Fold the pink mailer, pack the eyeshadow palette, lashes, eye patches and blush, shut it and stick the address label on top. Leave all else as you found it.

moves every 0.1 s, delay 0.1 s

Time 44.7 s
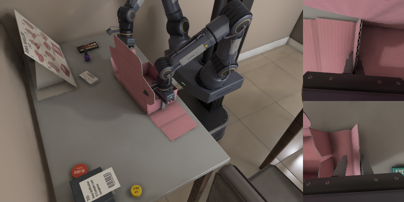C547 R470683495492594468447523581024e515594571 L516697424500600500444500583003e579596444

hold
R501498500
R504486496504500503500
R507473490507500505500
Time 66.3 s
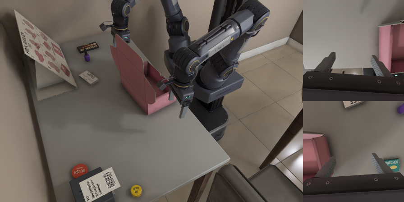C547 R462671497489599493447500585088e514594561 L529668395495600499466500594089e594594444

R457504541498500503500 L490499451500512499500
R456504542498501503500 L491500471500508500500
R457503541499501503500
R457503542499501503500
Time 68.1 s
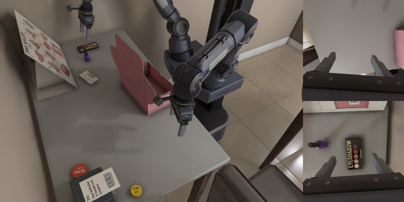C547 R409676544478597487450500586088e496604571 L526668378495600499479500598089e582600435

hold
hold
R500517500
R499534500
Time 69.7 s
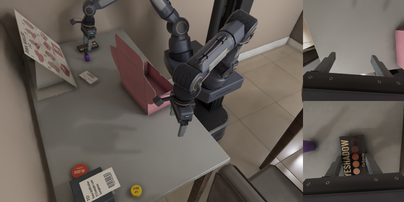C547 R409694544478597487450500586057e492608570 L526668378495600499479500598089e582600435

R523448497
R535449495
R542452493
R545455490500499500500
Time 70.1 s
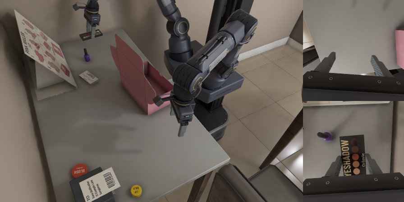C547 R420672542477596487450500586057e504599573 L526668378495600499479500598089e582600435

R548460484
R548468478500499499500
R549476470
R549484464
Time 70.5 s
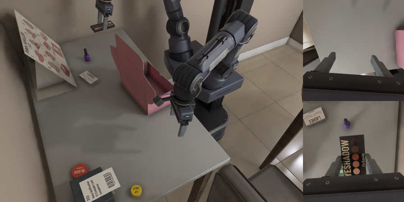C547 R440656534477596487449500586057e520593580 L526668378495600499479500598089e582600435

R547492460
R547497456500499500500
R545500455
R545500455
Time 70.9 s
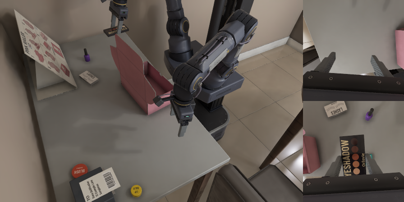C547 R461653515477596487448499585057e526592582 L526668378495600499479500598089e582600435

R544501454500499499500
R542503452
R537507449
R532511448499499500500
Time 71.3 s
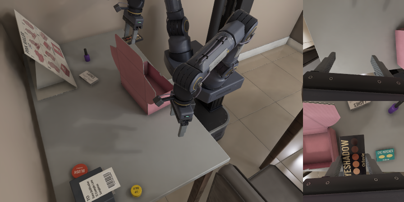C547 R479654494478597487448499585057e523592575 L526668378495600499479500598089e582600435

R527515446
R522518445499499500500
R517522443
R511522449
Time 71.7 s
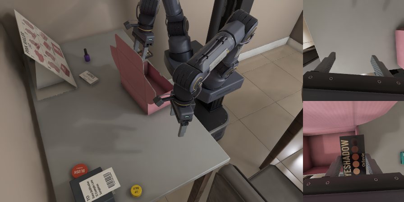C547 R490663466478597487447499585057e518594550 L526668377495600499479500598089e582600435

R506514468499499500500
hold
hold
hold
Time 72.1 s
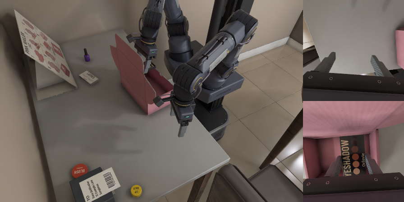C547 R492667458478597486446500584057e517596542 L526668377495600499479500598089e582600435

hold
hold
R499499502
hold
hold
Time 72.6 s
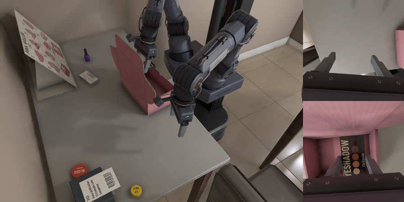C547 R492666458478597486446500584057e517596543 L526668377495600499479500598089e582600435

R500499502
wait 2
R500517501
R500534501
R500540501
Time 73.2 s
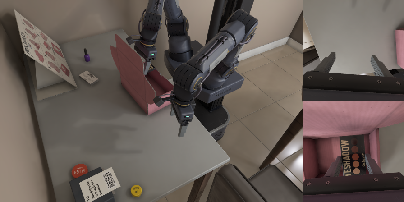C547 R491672458478597486446500584057e517596542 L526668377495600499479500598089e582600435

R500540502
R500541502
R501538501
R501525501
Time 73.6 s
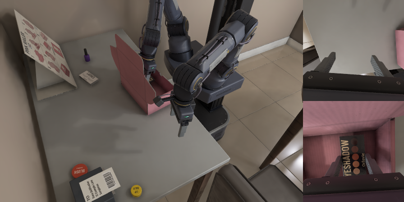C547 R491690458478597486446500584057e515599537 L526668377495600499479500598089e582600435

R500512501500500500516
R500504501
hold
hold
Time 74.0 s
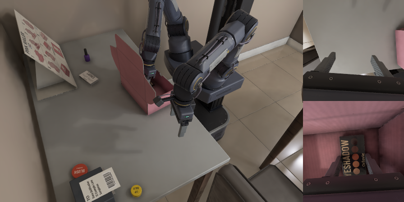C547 R491696458478597486446500584062e514600534 L526668377495600499479500598089e582600435

hold
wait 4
R501496501
R501491501
R501477501
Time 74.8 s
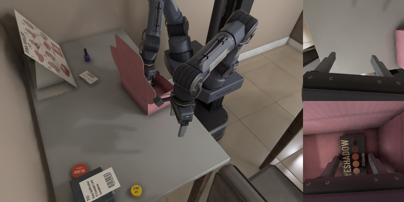C547 R491695458478597486446500584073e514600534 L526668377495600499479500598089e582600435

R500464501
R500458502
R500457501500500500508
R500457501
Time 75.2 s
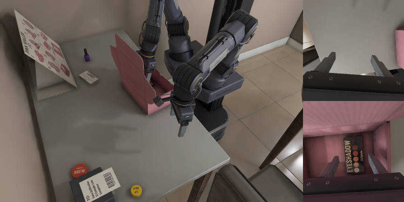C547 R491682458478597486446500584073e516597539 L526668377495600499479500598089e582600435

R500460501
R500475501
hold
hold
